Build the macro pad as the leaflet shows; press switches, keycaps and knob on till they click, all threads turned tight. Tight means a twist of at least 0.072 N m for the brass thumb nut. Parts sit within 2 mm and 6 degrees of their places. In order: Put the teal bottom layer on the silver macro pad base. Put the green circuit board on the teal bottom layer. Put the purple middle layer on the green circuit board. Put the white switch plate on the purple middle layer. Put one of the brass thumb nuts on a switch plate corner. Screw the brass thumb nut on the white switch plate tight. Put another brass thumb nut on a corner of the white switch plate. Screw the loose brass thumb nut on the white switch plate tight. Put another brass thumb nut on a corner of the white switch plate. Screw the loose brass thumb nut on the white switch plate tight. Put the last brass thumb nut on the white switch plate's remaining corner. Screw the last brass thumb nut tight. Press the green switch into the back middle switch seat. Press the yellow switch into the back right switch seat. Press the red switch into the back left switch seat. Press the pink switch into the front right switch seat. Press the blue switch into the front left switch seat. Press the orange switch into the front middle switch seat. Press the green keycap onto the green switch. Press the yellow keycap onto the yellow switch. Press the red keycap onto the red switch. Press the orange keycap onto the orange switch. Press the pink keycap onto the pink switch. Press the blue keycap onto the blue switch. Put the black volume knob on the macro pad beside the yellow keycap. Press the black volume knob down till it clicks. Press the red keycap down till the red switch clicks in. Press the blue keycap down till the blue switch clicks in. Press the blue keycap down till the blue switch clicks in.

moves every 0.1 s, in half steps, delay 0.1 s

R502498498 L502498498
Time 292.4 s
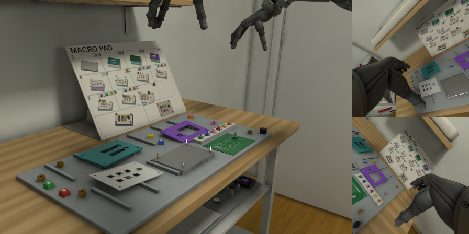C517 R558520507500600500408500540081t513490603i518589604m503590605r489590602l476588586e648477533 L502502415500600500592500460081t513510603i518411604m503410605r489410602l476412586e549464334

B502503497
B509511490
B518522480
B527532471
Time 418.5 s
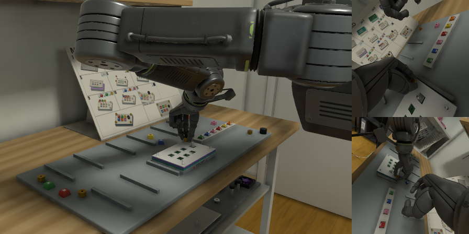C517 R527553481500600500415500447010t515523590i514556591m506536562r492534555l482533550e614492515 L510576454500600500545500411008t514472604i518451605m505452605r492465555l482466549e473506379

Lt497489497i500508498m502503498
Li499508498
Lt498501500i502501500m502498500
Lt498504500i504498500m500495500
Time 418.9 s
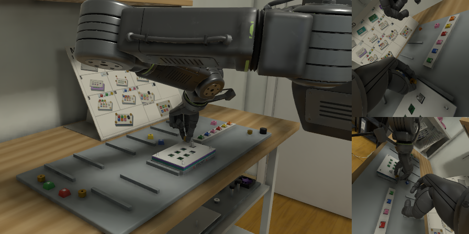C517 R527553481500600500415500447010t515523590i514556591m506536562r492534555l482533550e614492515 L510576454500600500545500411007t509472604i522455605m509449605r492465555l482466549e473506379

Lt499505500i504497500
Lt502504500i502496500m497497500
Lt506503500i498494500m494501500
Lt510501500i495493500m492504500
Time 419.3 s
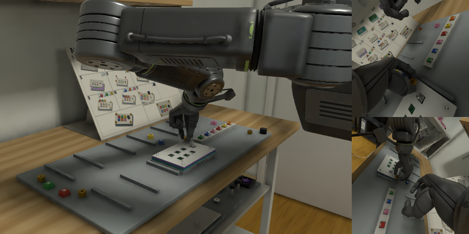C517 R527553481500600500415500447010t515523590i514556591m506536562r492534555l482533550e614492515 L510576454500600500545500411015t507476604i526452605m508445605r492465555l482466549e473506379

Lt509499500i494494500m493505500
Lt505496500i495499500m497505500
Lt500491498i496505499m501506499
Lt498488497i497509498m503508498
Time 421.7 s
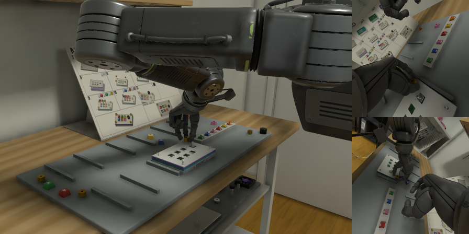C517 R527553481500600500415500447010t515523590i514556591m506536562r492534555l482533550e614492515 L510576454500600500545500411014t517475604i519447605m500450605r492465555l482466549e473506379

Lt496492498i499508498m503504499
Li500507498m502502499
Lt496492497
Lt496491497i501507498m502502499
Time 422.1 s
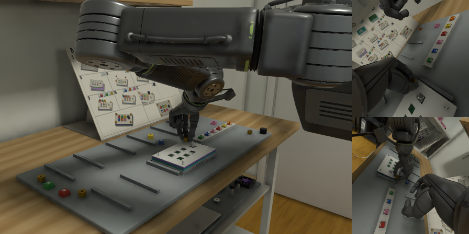C517 R527553481500600500415500448010t515523590i514556591m506536562r492534555l482533550e614492515 L510576454500600500545500411008t516472604i517450605m503453605r492465555l482466549e473506379

Lt496491497i501508498m502502499
Lt496490497i501508498m503502498
Li500508498m503503498
Lt497489497i500508498m502503498
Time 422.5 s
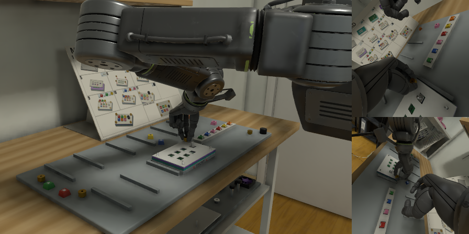C517 R527553481500600500415500447010t515523590i514556591m506536562r492534555l482533550e614492515 L510576454500600500545500411008t512472604i520452605m506451605r492465555l482466549e473506379

hold
Lt498501500i503500500m501497500
Lt498505500i504498500m500495500
Lt499505500i504497500m499495500
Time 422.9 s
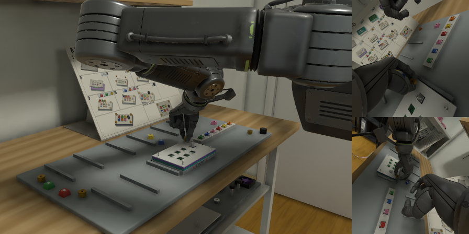C517 R527553481500600500415500447010t515523590i514556591m506536562r492534555l482533550e614492515 L510576454500600500545500411007t508472604i522455605m509449605r492465555l482466549e473506379

Lt502504500i502496500m496498500
Lt507502500i497494500m493501500
Lt510501500i494493500m492504500
Lt509498500i493495500m494505500
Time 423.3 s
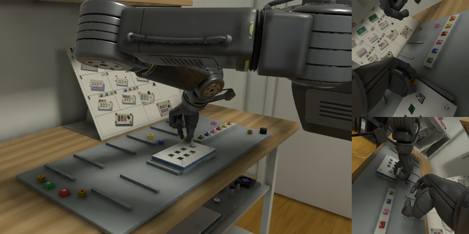C517 R527553481500600500415500447010t515523590i514556591m506536562r492534555l482533550e614492515 L510576454500600500545500411017t509477604i525451605m505445605r492465555l482466549e473506379

Lt504495499i495499500m498506499
Lt500490499i497505500m502507499
Lt498488498i498509499m504508498
Lt496491498i499509498m503505499
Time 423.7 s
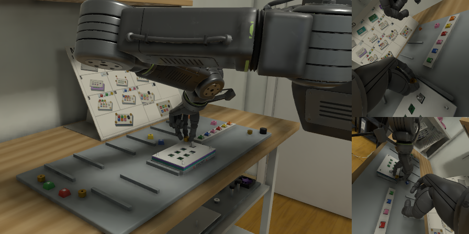C517 R527553481500600500415500447010t515523590i514556591m506536562r492534555l482533550e614492515 L510576454500600500545500411011t517473604i518448605m501452605r492465555l482466549e473506379

Lt496492498m502502499
Li500507498
Lt496492497i501507498m502502499
Lt496491497i501508498m502502499
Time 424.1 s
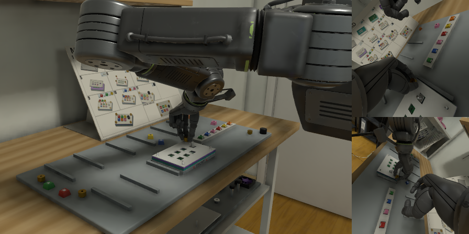C517 R527553481500600500415500448010t515523590i514556591m506536562r492534555l482533550e614492515 L510576454500600500545500411008t515472604i518451605m504453605r492465555l482466549e473506379

Lt496491497i501508498m503502498
Lt496490497i500508498
Lt497489497i500508498m502503498
hold
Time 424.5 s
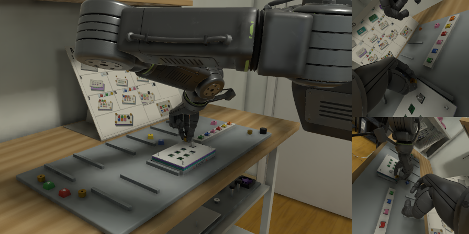C517 R527553481500600500415500447010t515523590i514556591m506536562r492534555l482533550e614492515 L510576454500600500545500411008t511472604i521453605m507450605r492465555l482466549e473506379

Lt498500500i502501500m502498500
Lt498504500i504499500m501496500
Lt498505500i504498500m500495500
Lt501504500i503497500m497497500
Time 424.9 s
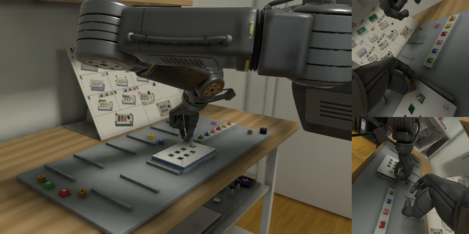C517 R527553481500600500415500447010t515523590i514556591m506536562r492534555l482533550e614492515 L510576454500600500545500411010t508473604i523454605m509448605r492465555l482466549e473506379

Lt505503500i499494500m494500500
Lt509501500i495493500m492503500
Lt510500500i493493500m493505500
Lt506497500i494498500m496505500
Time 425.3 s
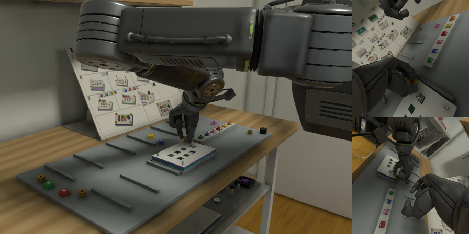C517 R527553481500600500415500447010t515523590i514556591m506536562r492534555l482533550e614492515 L510576454500600500545500411018t512477604i524449605m504446605r492465555l482466549e473506379

Lt502492498i496503499m500506499
Lt498488498i497508499m503508499
Lt497488497i498509498m504507498
Lt495492498m503503499
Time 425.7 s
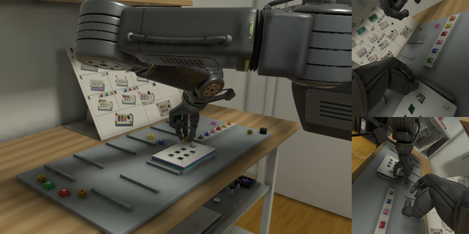C517 R527553481500600500415500447010t515523590i514556591m506536562r492534555l482533550e614492515 L510576454500600500545500411009t517472603i517449605m501453605r492465555l482466549e473506379

Li501507498
Lm502502499
Lt496491497i502508498m502502498
Lt496491497m502502498
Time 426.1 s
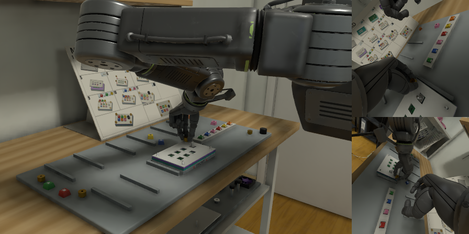C517 R527553481500600500415500448010t515523590i514556591m506536562r492534555l482533550e614492515 L510576454500600500545500411008t515472604i518451605m504452605r492465555l482466549e473506379

Lt496490497i501508498m502502498
Li500508498m502503498
Lt498489497i500508498
Lt499489497
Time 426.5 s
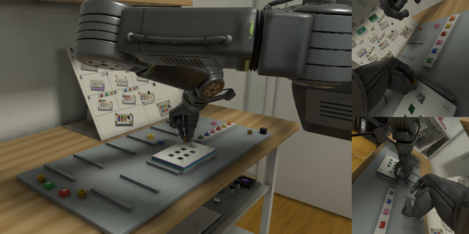C517 R527553481500600500415500447010t515523590i514556591m506536562r492534555l482533550e614492515 L510576454500600500545500411008t510472604i521454605m507450605r492465555l482466549e473506379

Lt498502500i503500500m501497500
Lt498505500i504497501m500494500
Lt499505500m499495500
Lt503504500i501495500m496498500
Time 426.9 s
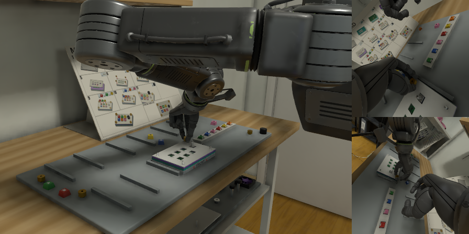C517 R527553481500600500415500447010t515523590i514556591m506536562r492534555l482533550e614492515 L510576454500600500545500411009t508473604i523455605m509448605r492465555l482466549e473506379

Lt508502500i497494500m493502500
Lt510500500i494493500m492505500
Lt508498500i494495500m494506500
Lt503494499i495501499m499506499
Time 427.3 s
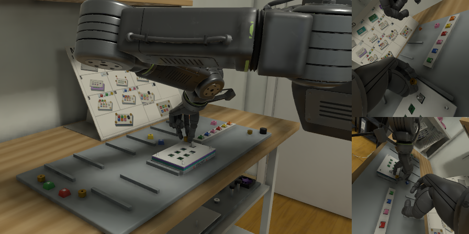C517 R527553481500600500415500447010t515523590i514556591m506536562r492534555l482533550e614492515 L510576454500600500545500411018t514477604i523448606m502446605r492465555l482466549e473506379

Lt500490498i496506498m502507498
Lt498488497i497509498m504507498
Lt496492498i499508498m503504499
Li500507499
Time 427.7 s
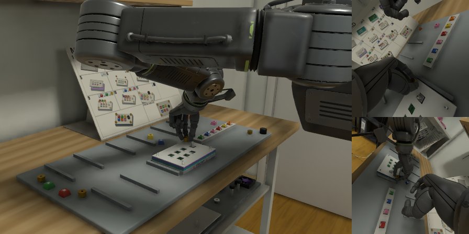C517 R527553481500600500415500447010t515523590i514556591m506536562r492534555l482533550e614492515 L510576454500600500545500411008t517471603i517450605m502454604r492465555l482466549e473506379

Lt496492498m502502499
Lt496492498i501507499
Lt496491498i502508498m502501499
Lt496490497m503502498
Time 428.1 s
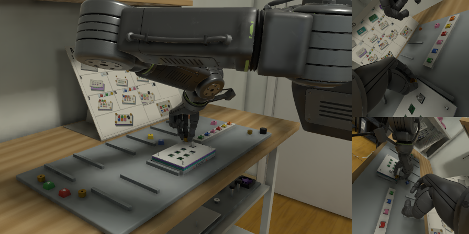C517 R527553481500600500415500448010t515523590i514556591m506536562r492534555l482533550e614492515 L510576454500600500545500411008t514472604i518451605m504452605r492465555l482466549e473506379

Li501508498
Lt497489497i500508498m502503498
hold
Lt498501500i502501500m502498500
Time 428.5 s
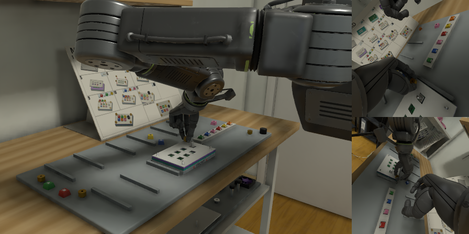C517 R527553481500600500415500447010t515523590i514556591m506536562r492534555l482533550e614492515 L510576454500600500545500411008t510472604i522454605m508450605r492465555l482466549e473506379

Lt498504500i504498500m500495500
Lt499505500i504497500
Lt502504500i502496500m497497500
Lt506503500i498494500m494501500
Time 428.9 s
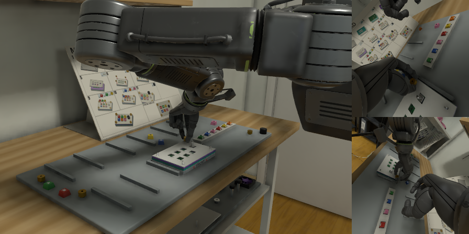C517 R527553481500600500415500447010t515523590i514556591m506536562r492534555l482533550e614492515 L510576454500600500545500411013t507475604i525454605m509446605r492465555l482466549e473506379

Lt510501500i494493500m492504500
Lt509500500i493494500m493505500
Lt505496500i495499500m497505500
Lt501491498i497505499m501506499
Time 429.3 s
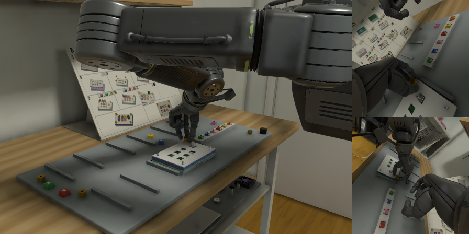C517 R527553481500600500415500447010t515523590i514556591m506536562r492534555l482533550e614492515 L510576454500600500545500411018t516477604i521447605m501448605r492465555l482466549e473506379

Lt498487497i498509498m503508498
Lt495490498i498509498m503505499
hold
Li500507498m502502499
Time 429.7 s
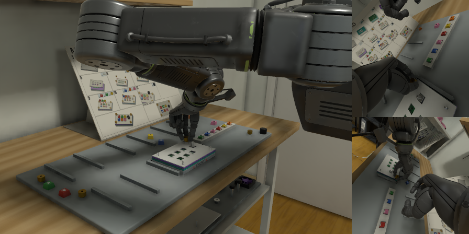C517 R527553481500600500415500448010t515523590i514556591m506536562r492534555l482533550e614492515 L510576454500600500545500411007t516471604i517450605m502454605r492465555l482466549e473506379

Lt496492497i501507498
Lt496491497i502507498m503502498
Li501508498m503502498
Lt496490497i501508498m503502498
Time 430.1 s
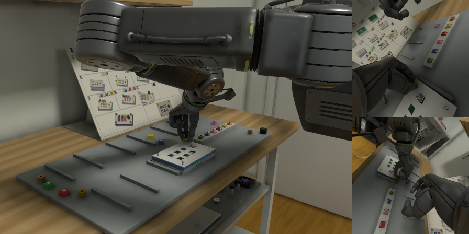C517 R527553481500600500415500448010t515523590i514556591m506536562r492534555l482533550e614492515 L510576454500600500545500411008t514472604i519451605m504452605r492465555l482466549e473506379

Li500508498m502503498
Lt498489497
Lt498500500i501501500m502499500
Lt498503500i504499500m501496500
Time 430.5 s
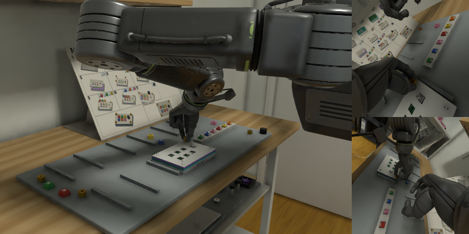C517 R527553481500600500415500447010t515523590i514556591m506536562r492534555l482533550e614492515 L510576454500600500545500411008t509472604i522455605m509450605r492465555l482466549e473506379

Lt498505500i504498501m500495500
Lt500504500i503497500m498496500
Lt504503500i500495500m495499500
Lt508501500i496494500m492503500
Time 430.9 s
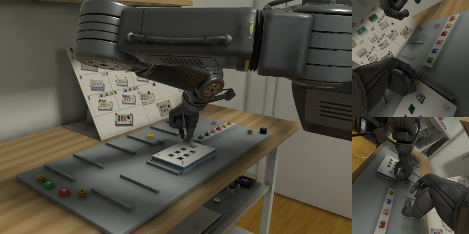C517 R527553481500600500415500447010t515523590i514556591m506536562r492534555l482533550e614492515 L510576454500600500545500411015t507476604i526453606m509445605r492465555l482466549e473506379

Lt510500500i494493500m492505500
Lt507498500i494497500m495505500
Lt503493499i495502499m499506499
Lt499489498i497507499m503507498
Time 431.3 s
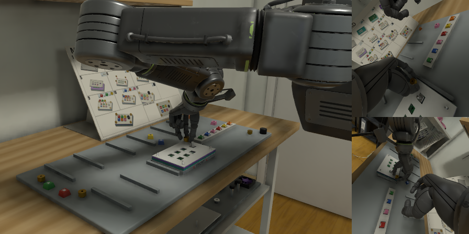C517 R527553481500600500415500447010t515523590i514556591m506536562r492534555l482533550e614492515 L510576454500600500545500411017t517477604i520446605m500449605r492465555l482466549e473506379

Lt497487497i498509498m504508498
Lt495492498i499508498m503504499
Li500507498m502502499
hold
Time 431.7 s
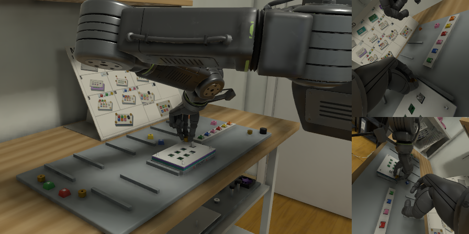C517 R527553481500600500415500448010t515523590i514556591m506536562r492534555l482533550e614492515 L510576454500600500545500411007t516471604i517450605m503454605r492465555l482466549e473506379

Lt496492498i501507499m502502499
Lt496491497i501508498m502502498
Lt496490497i501508498m503502498
Li501508498m503503498
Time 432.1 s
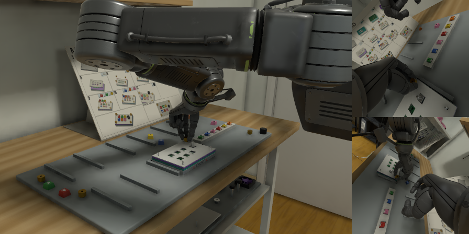C517 R527553481500600500415500447010t515523590i514556591m506536562r492534555l482533550e614492515 L510576454500600500545500411008t513472604i519452605m505451605r492465555l482466549e473506379

Lt497489497i500508498
Lm501504498
Lt501492498i500504499m500503499
Lt500499500i502500500m500498500
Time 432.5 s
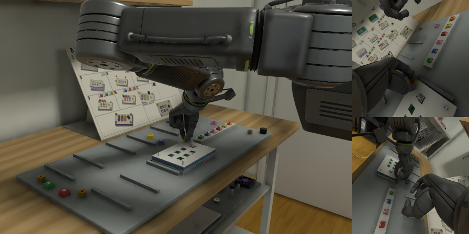C517 R527553481500600500415500448010t515523590i514556591m506536562r492534555l482533550e614492515 L510576454500600500545500411007t508472604i522455605m509449605r492465555l482466549e473506379

Lt498505500i504497500m500495500
L500500498t498505500m499495500
Lt501504500i502496500m497497500
Lt504503500i499496500m495500500
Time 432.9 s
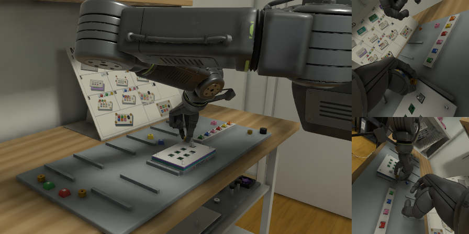C517 R527553481500600500415500447010t515523590i514556591m506536562r492534555l482533550e614492515 L510576454500600500545500411013t507475604i525454605m509445605r492465555l482466549e473506379

Lt506501500i498495500m495502500
Lt499500500i500501500m501500500
Lt500500501i499497500m502499500
Lt501500500i497495500m501498500r500501501l500501501
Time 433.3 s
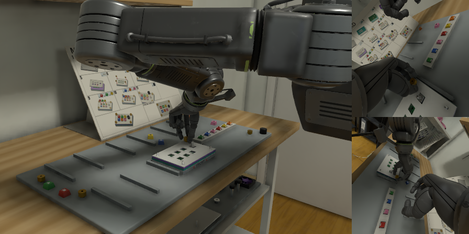C517 R527553481500600500415500447010t515523590i514556591m506536562r492534555l482533550e614492515 L510576454500600500545500411018t511477604i525449605m504445605r492465555l482466549e473506379

hold
Li497496500
Lt501495500i498504500m500504500
Lm500505500
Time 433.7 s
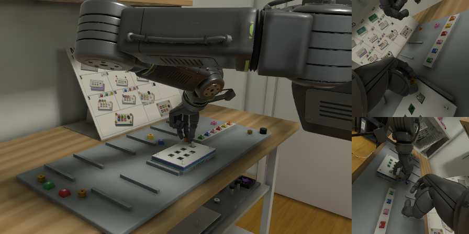C517 R527553481500600500415500448010t515523590i514556591m506536562r492534555l482533550e614492515 L510576454500600500545500411021t512477604i522445605m505444605r492466556l482467550e473506379

Lm500505500
Lt500495500i499505500m500505500
Lt500500499i500504500m500505500
Li500505500m500501500
